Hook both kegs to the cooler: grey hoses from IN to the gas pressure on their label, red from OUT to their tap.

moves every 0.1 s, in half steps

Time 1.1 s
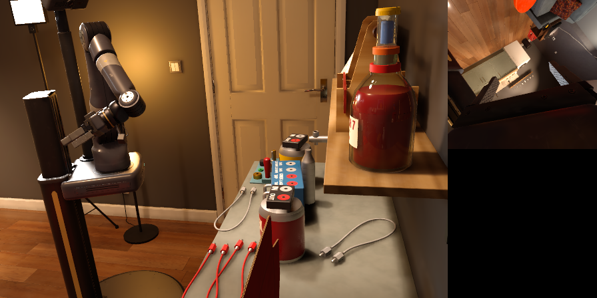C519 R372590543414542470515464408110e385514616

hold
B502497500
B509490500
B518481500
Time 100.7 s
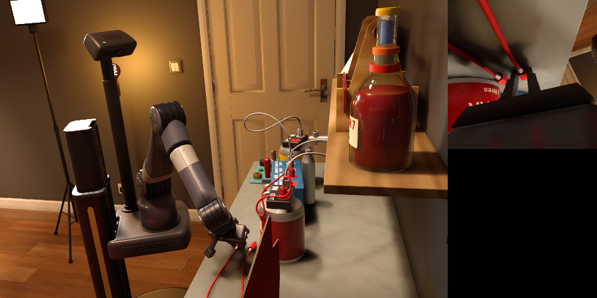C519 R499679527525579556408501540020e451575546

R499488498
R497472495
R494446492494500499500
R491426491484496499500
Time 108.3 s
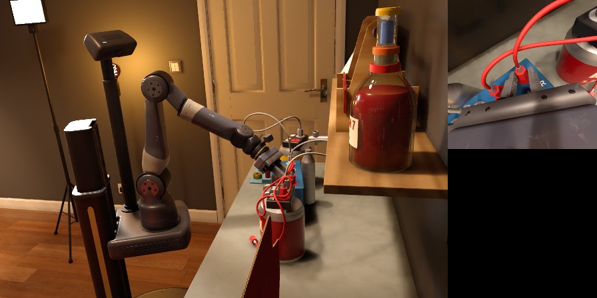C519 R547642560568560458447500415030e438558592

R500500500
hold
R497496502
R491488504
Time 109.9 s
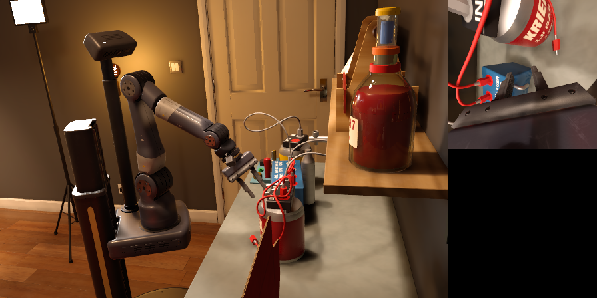C519 R517646548553583484417547470039e420556594

R456546462554526504500
R460548460557524504500
R460548457558520503500
R459546448557516501500
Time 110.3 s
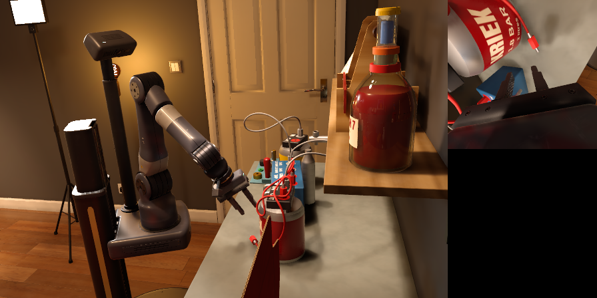C519 R508656539551585512414551506039e430557585

R460542440558514499500
R462536432557510497500
R467534433551506493500
R479534446544506493500
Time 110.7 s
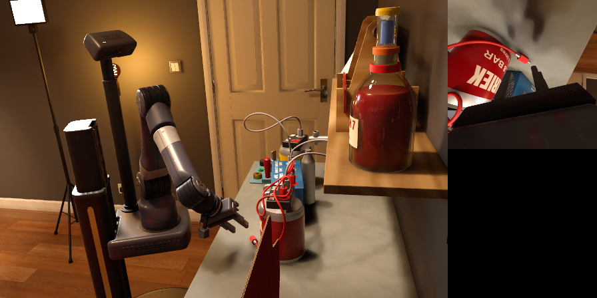C519 R500664524556572541417546532039e439564560

R491534467533504494500
R504526492517502496500
R511518505504500499500
R507508507
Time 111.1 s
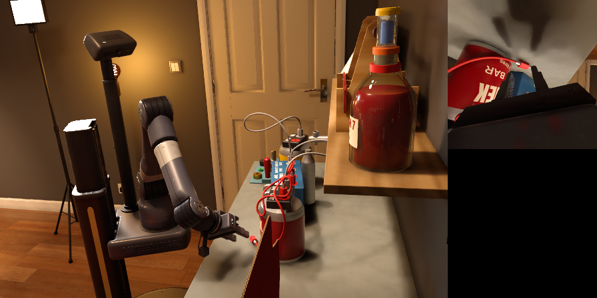C519 R501669522558566548418543538039e442571549

R502502503500500500500
hold
hold
hold
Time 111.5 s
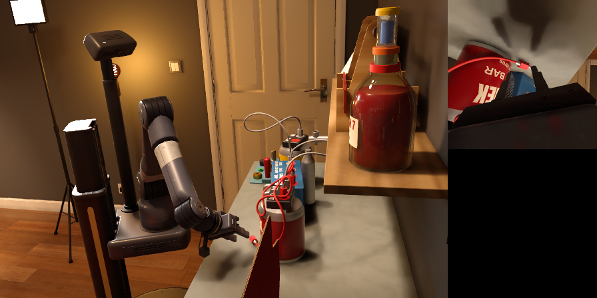C519 R501669522558566548418544538039e442571548

hold
hold
hold
hold
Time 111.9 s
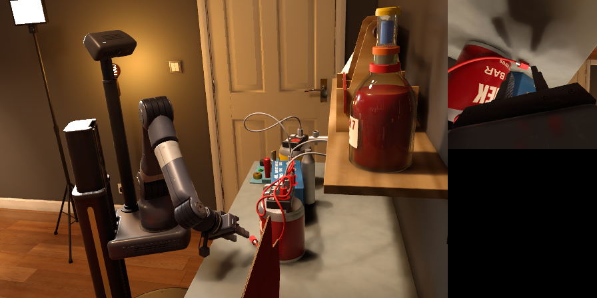C519 R501669522558566548418544538039e442571548

hold
hold
R507504510494498499500
R514510517489494498500
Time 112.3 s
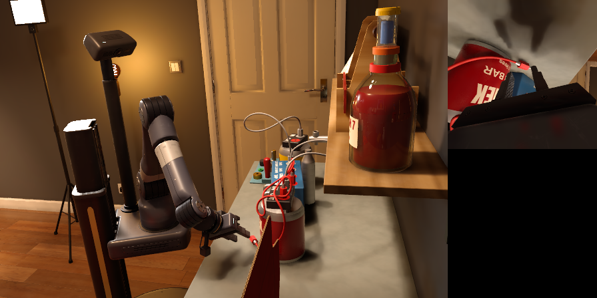C519 R502670524557567547418545536039e443571549

R521516527485492496500
R526522530482490495500
R529526531483490497500
R527526525489494498500
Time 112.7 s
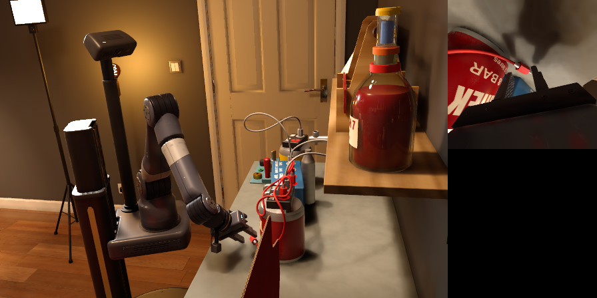C519 R508675530556571543417551525039e446570552

R521522519494498499500
R514516512
R509510509
hold
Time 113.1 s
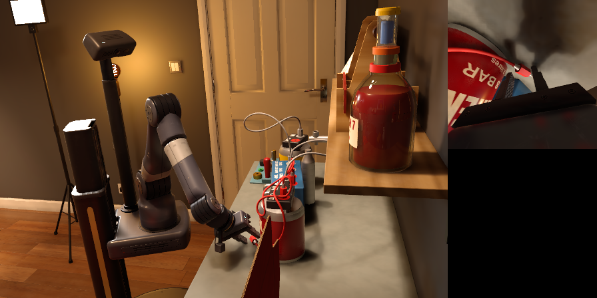C519 R510677531556572542417551523039e448570553

hold
R505506507498504504493
R503502505495508511500
R503502505494510512500
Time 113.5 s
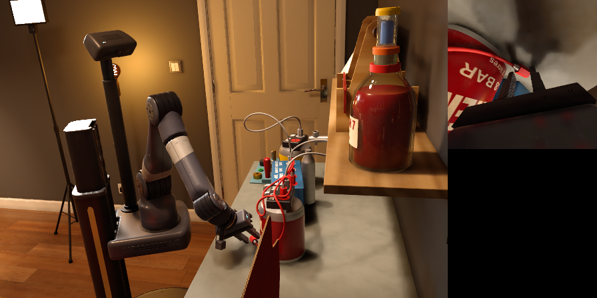C519 R510677532553576538415546525032e448569555

R502502503495508511500
R501502502497506507500
R500500500498502501500
hold
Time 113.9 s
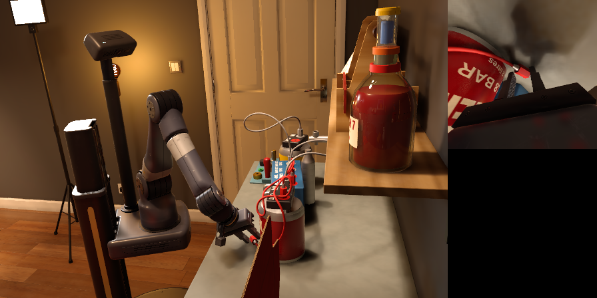C519 R510678532551579535414544527032e448568557

hold
hold
hold
hold
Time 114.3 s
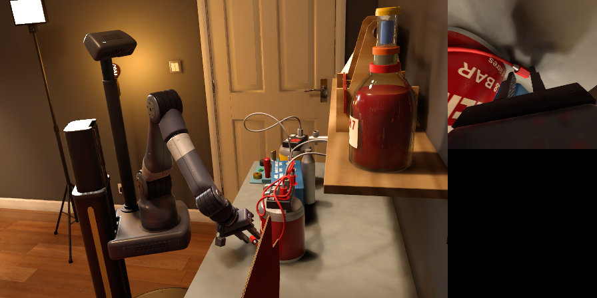C519 R510678532551579535414544527032e448568557

R497502500
hold
hold
R497502500501500502468
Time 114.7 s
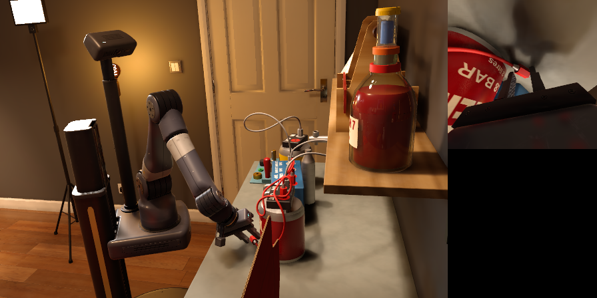C519 R510678532551578535414544527031e448568557

hold
hold
R501500502
hold
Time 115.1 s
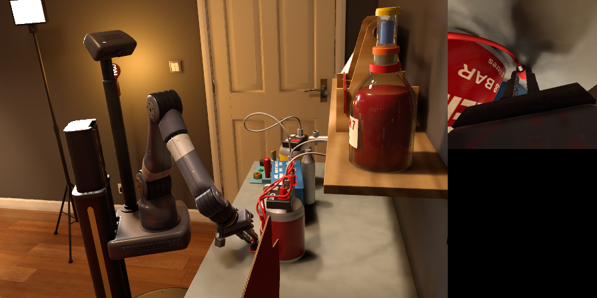C519 R510678532551579536414543527018e448568557

hold
hold
hold
hold
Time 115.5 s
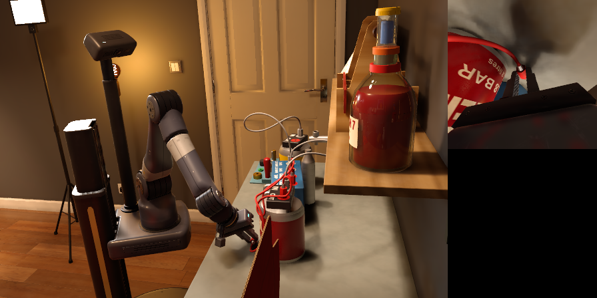C519 R510678532551579536414543527018e448568557

R497490500
R494474499498500501500
R489450505495502503500
R486434515492502506500
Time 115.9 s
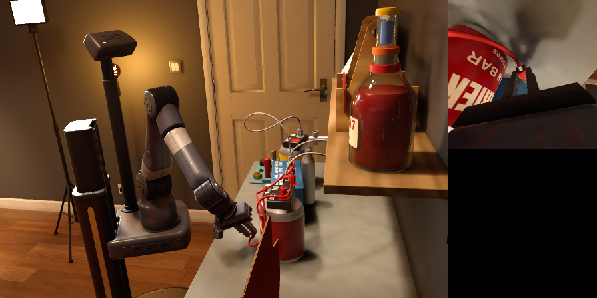C519 R509670533549580533413542527018e445566561

R482426537485504510500
R477426558480508517500
R475426569475510520500
R476428570473510521500
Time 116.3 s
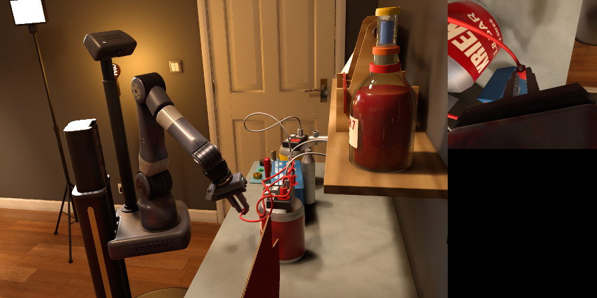C519 R504654545540590516410535525018e432558583

R476432570472508520500
R476438570471506515500
R479448571469500512500
R482460569469496507500
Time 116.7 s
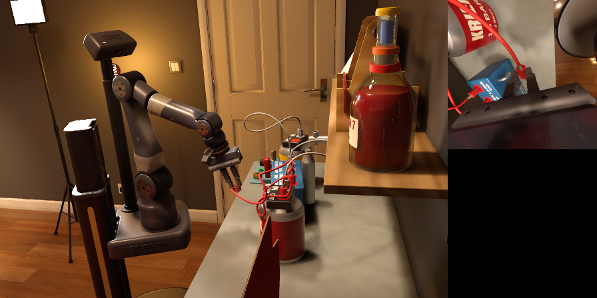C519 R499642560530595494407531519018e412557599

R486474561471492503500
R487484555471488503500
R489492554471486501500
R491498553471484501500
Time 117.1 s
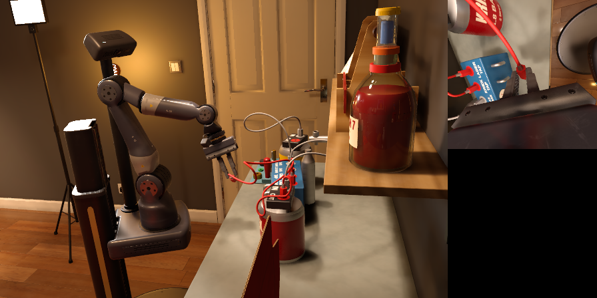C519 R496639573531592475405532503018e399560597

R492502547473482500500
R495506545473482500500
R495510545470480499500
R498514546470478499500
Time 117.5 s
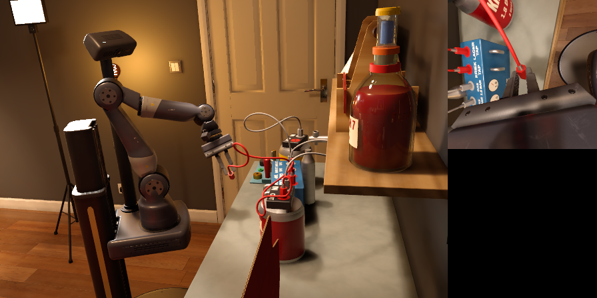C519 R494641582536584460407531482018e396560588

R500514549470478499500
R508510553470478502500
R516506562465478502500
R529498573462478502500
